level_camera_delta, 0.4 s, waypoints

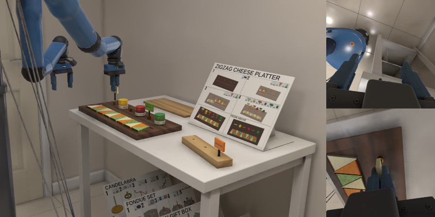R -231 415 1883, 0 100 0, 80 -1 60, 7. L -513 428 1966, 0 100 0, 68 0 73, 85. Base. Camera 520, 1 26 96, 100 -2 0

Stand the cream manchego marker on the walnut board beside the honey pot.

R500510500500500500497 L500500500 B500500500
